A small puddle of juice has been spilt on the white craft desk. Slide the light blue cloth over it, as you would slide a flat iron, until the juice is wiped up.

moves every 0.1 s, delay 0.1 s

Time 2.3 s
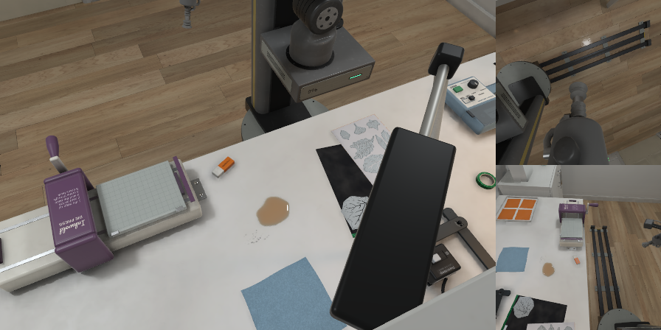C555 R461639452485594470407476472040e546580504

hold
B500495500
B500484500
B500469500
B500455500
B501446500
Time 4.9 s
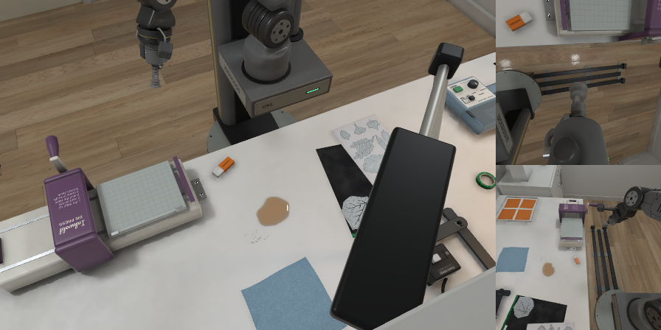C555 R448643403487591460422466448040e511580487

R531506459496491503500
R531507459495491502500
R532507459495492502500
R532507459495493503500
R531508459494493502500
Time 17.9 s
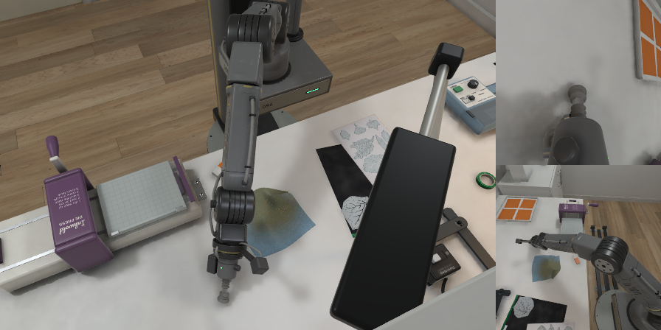C555 R483692301487561422442432455040e499623418

R500501497
R500501499499500500500
hold
hold
R502491503e497493504
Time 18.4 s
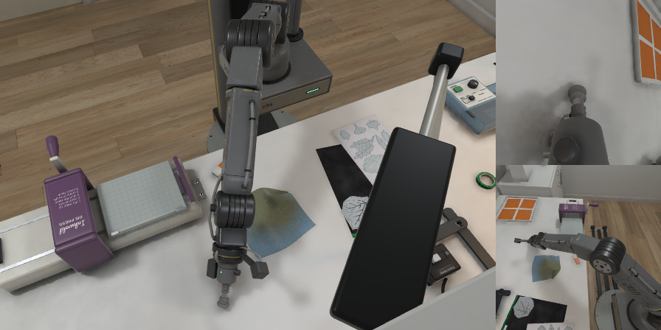C555 R483692300487561421442431456040e499626417

R503482508
R505477519501500500500
R508478530501499500500
R510482537501499500500
R510488540502499500500
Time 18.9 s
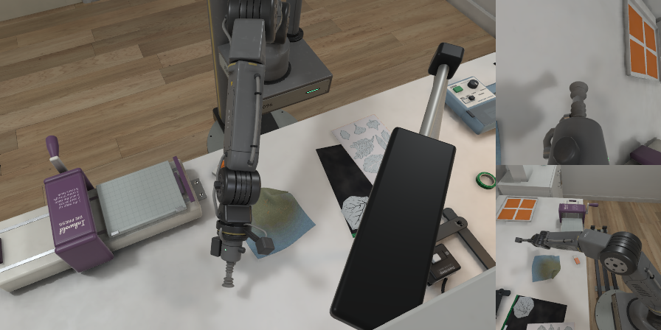C555 R486682310488561422443431455040e500614424

R511494541502499500500
R511497542502499499500
R511500542502499499500
R511503542502499500500
R512507541502499500500
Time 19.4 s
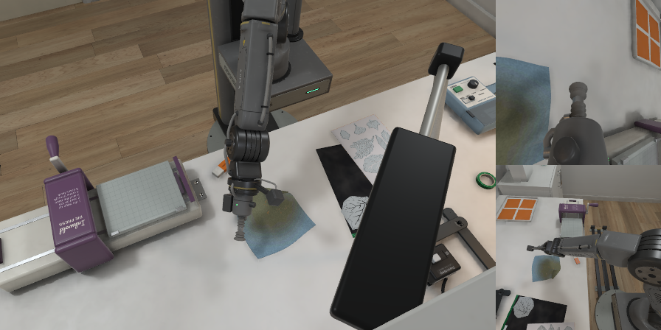C555 R492680332490563423443433452040e507598439

R511510540502499500500
R509513535502499500500
R508514528502499500500
R505514520
R503513514e509500499
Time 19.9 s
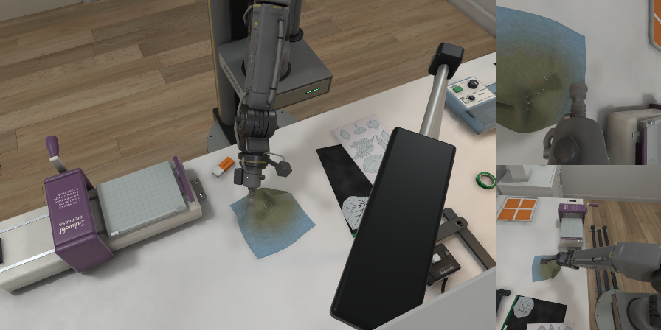C555 R497686351492565425444435449040e514591448

R502512508
R502510504
R501509503501500500500
R501508502
R500506501
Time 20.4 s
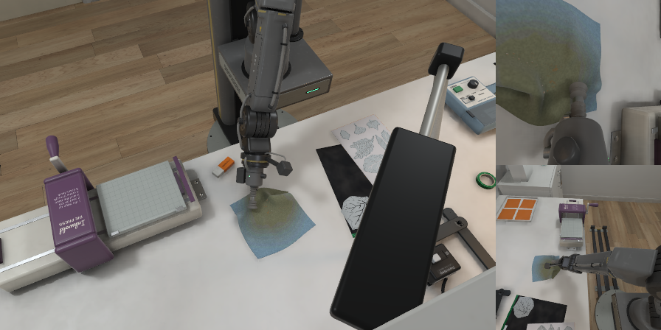C555 R498691355492566425444435449040e517592446

hold
hold
R500501499
R500501500
R498502503
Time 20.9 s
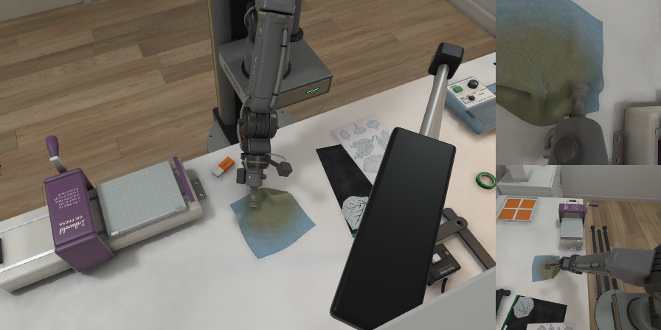C555 R498692355492566425444435449040e517592446

R495503507500501500500
R494503509
R494502510501501500500
R493502509501502500500
R492502509
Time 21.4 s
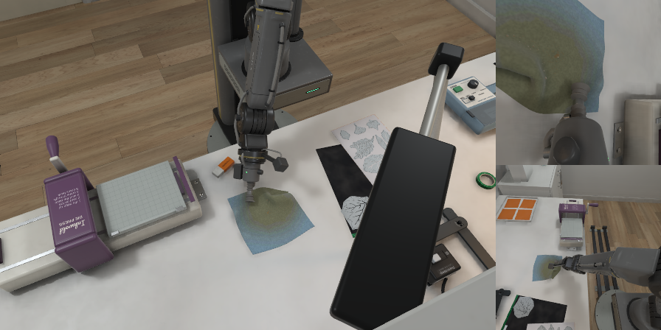C555 R496692359491566426443435449040e516591447

R491502508501502500500
R490502507501503500500
R490502505500503500500
R490502504500502500500
R488502503500502500500
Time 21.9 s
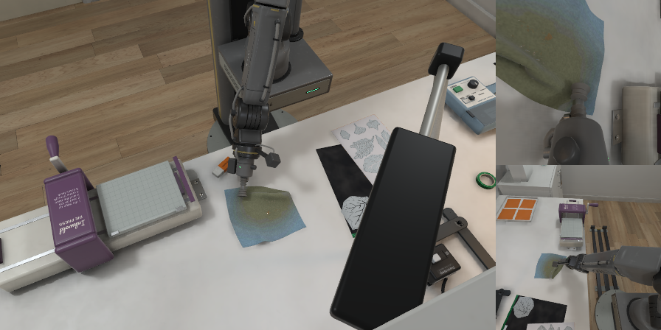C555 R492693362488566426441435452040e515590449

R488502502500503500500
R489502500501503500500
R488502498501502500500
R488502497500502500500
R489502496500502500500
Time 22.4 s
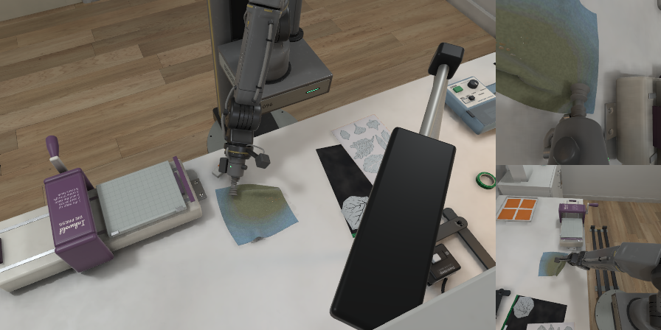C555 R486693362485567427439436454040e513591448

R490502494500502500500
R491502493
R492502492499501501500
R492501491
R494502490500501500500
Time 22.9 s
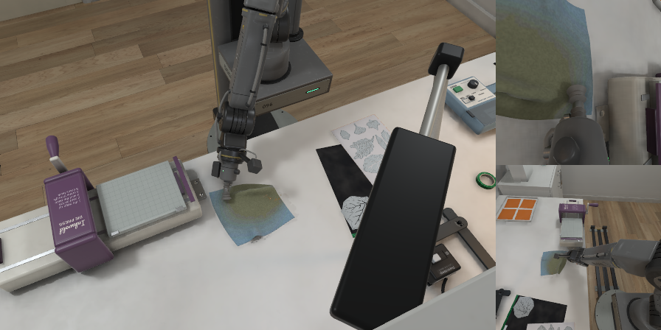C555 R482693359482566427438435456040e512592446

R496502489
R498502488
R499502488
R499503489499499500500
R500503489e503506492
